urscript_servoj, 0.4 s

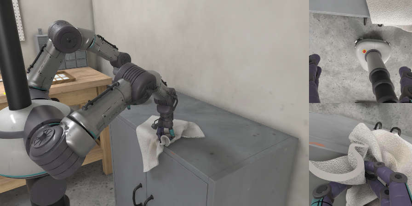R joints 121 -9 28 66 -24 -56 -75, 410 -27 915, 4 1 -100, -35 94 -1, 0, tips 0 -7 95, 8 7 95, -8 1 97. L joints 154 -11 -7 99 16 -57 79, 342 171 1014, 0 0 -100, 0 -100 0, 83, tips 0 50 96, 8 -49 97, -8 -49 97. Torso joints 301. Camera -62 -667 1351, 52 78 -34, 83 -56 -1
servoj([2.1078, -0.1589, 0.4853, 1.1582, -0.4159, -0.9779, -1.3134]) # right
rq_move(255) # right
set_thumb([0.000, -0.007, 0.095]) # right
set_index([0.008, 0.007, 0.095]) # right
set_middle([-0.008, 0.001, 0.097]) # right
servoj([2.6933, -0.1974, -0.1304, 1.7289, 0.2788, -0.9996, 1.3840]) # left
rq_move(0) # left
set_thumb([0.000, 0.050, 0.096]) # left
set_index([0.008, -0.049, 0.097]) # left
set_middle([-0.008, -0.049, 0.097]) # left
set_torso([0.301])

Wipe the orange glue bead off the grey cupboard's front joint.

servoj([2.0909, -0.1796, 0.4935, 1.1297, -0.4082, -0.9863, -1.3049]) # right
set_thumb([0.000, 0.024, 0.066]) # right
set_index([0.008, -0.018, 0.078]) # right
set_middle([-0.008, -0.028, 0.072]) # right
servoj([2.6919, -0.1968, -0.1309, 1.7270, 0.2786, -1.0005, 1.3839]) # left
